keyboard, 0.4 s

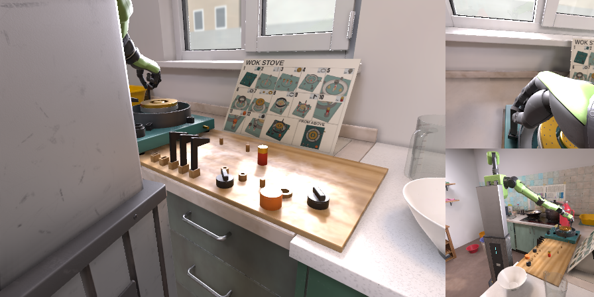R -291 119 1035, -20 88 43, 89 -3 46, 3, tips 15 37 124, 24 55 126, 6 56 125, -10 43 56. Base. Camera 1097, -1 35 94, 100 2 0

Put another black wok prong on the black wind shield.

> f4 x3
